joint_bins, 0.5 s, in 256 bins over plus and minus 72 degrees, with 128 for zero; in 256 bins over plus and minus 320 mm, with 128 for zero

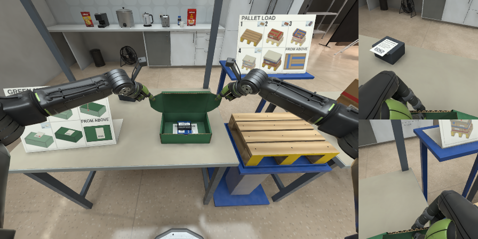R joints 86 45 -82 88 60 -58 98, 654 -184 191, 25 56 -79, 83 -54 -12, 0, tips 11 41 123, 16 53 126, 6 43 65, -9 40 57, -21 40 52. L joints 95 39 -94 90 60 -56 110, 644 126 197, 25 -57 -78, -83 -54 13, 0, tips 13 -40 124, 16 -53 126, 6 -44 65, -10 -41 58, -21 -40 53. Torso joints 384. Base. Head 0 43. Camera 107 -1 558, 73 0 -68, 0 -100 0

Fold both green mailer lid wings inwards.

128 124 125 147 104 104 184 0 129 128 128 128 128 128 128 129 128 128 129 127 128 129 128 129 120 126 143 108 99 185 1 128 128 128 128 128 128 128 128 127 128 128 127 128 128 128 125 128 128 128 128 128
